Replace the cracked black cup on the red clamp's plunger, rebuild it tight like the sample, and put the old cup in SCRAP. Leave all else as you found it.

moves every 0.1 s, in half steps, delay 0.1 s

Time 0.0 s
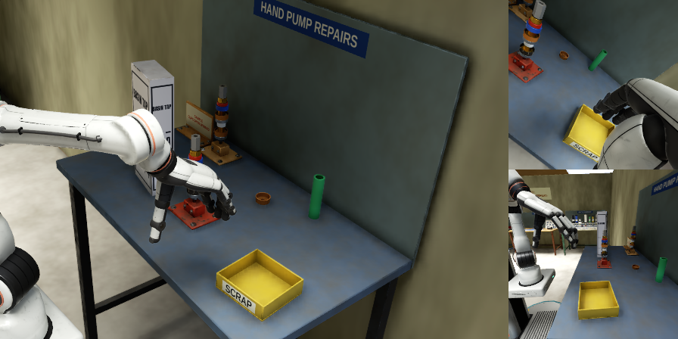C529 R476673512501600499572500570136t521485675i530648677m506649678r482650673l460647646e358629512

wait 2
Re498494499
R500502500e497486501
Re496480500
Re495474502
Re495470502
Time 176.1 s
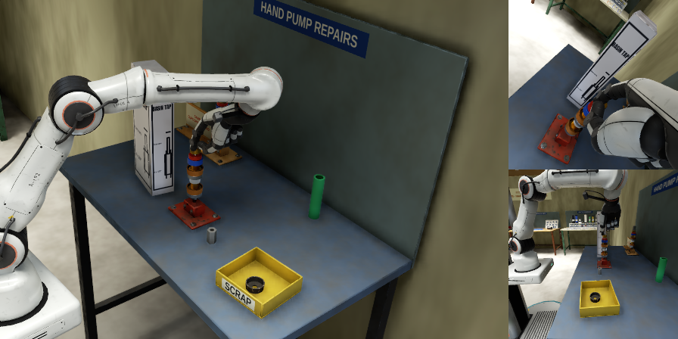C529 R491677586499600503439497580000t547611634i539662670m507557591r486554584l469553578e418614524

R476520533i503493503
R487514538i501493503
R501500536i498496502
R514498528i497497501
R524500520
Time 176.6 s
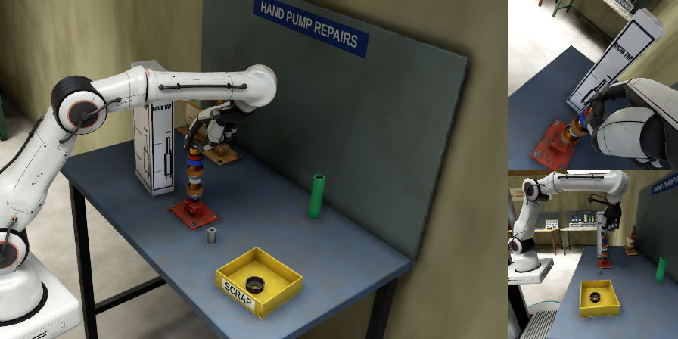C529 R487679595500600500437500578000t546611634i545657672m507557591r486554584l469553578e419615528

R533500509i495495502
R536500494i495493503
R532500482i497492503
R523498469i499491503
R512498464i501493502
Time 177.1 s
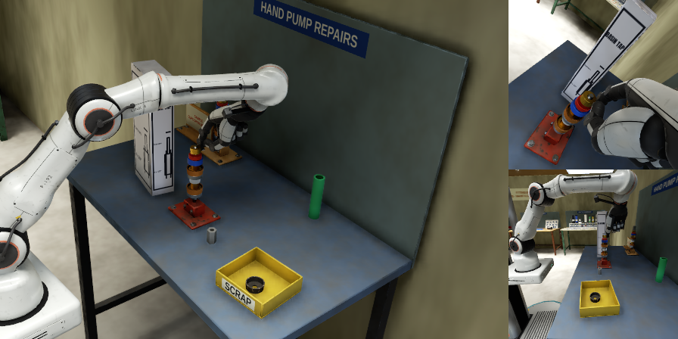C529 R495680596500600500438500579000t546611634i538655673m507557591r486554584l469553578e425621531

R499498464i502496501
R486498467i503499500
R474500475i504500500
R466498487i503504499
R467498500
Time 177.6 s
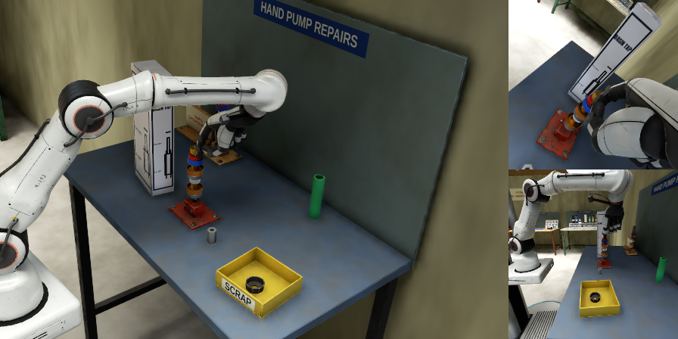C529 R493680588501600500438500579000t546611634i539649674m507557591r486554584l469553578e422617527

R467498514
R475498526i501508497
R485498533i500509497
R498498534i498510497
R511498534i497509497
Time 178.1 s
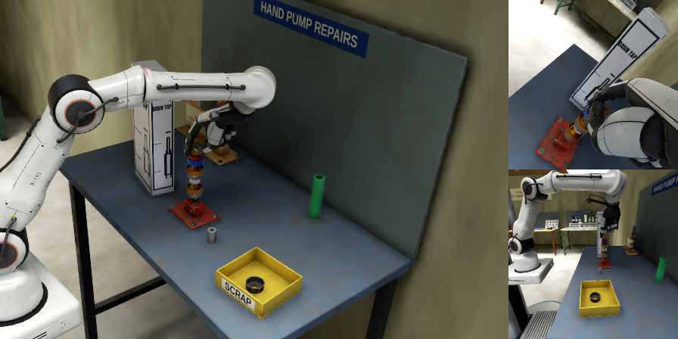C529 R487680592501600500437501578000t546611634i545655672m507557591r486554584l469553578e417614527

R525496522i496504498
R533498510i496502499
R533498495i496498501
R527498484i497498501
R521498474i498496502
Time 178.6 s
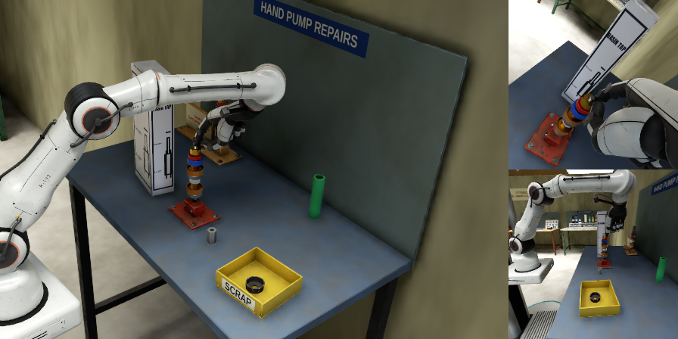C529 R494680596501600500438501578000t546611634i540664669m507557591r486554584l469553578e424620531

R510498467i500495502
R496500465i501494503
R484500467i502493503
R471500476i507494502
R463502485i510496501
